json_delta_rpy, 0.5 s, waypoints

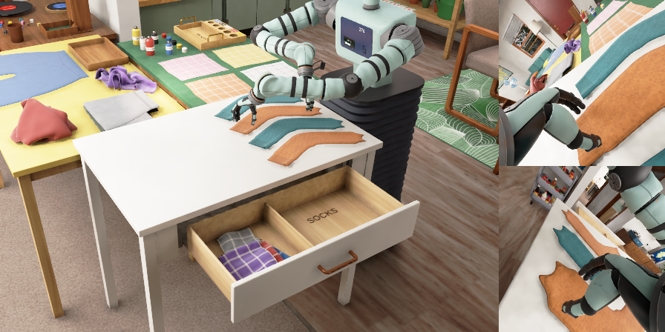R 356 34 880, 0 0 -100, 48 88 0, 52, tips 13 7 104, 18 71 105, 3 71 105. L 641 16 880, 0 0 -100, -45 89 0, 52, tips 13 -7 104, 18 -72 105, 3 -72 105. Base. Camera 1611 1528 1853, -46 -70 -55, -84 54 2

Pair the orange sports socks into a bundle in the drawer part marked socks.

{"right": {"position": {"x": -0.9, "y": -0.1, "z": -13.0}, "rotation": {"roll": 0.1, "pitch": -0.1, "yaw": 0.0}, "thumb": {"thumb_x": 0.0, "thumb_y": -0.1, "thumb_z": 0.0}, "index": {"index_x": -0.1, "index_y": -0.2, "index_z": -0.1}, "middle": {"middle_x": 0.0, "middle_y": 0.2, "middle_z": 0.0}}, "left": {"position": {"x": -0.4, "y": 0.0, "z": -12.2}, "rotation": {"roll": 0.0, "pitch": -0.2, "yaw": 0.1}, "thumb": {"thumb_x": 0.0, "thumb_y": 0.1, "thumb_z": 0.0}, "index": {"index_x": 0.0, "index_y": 0.3, "index_z": 0.0}, "middle": {"middle_x": 0.1, "middle_y": 0.4, "middle_z": -0.1}}, "base": {"forward": 0.0, "left": -0.2, "turn_left": 0.0}}
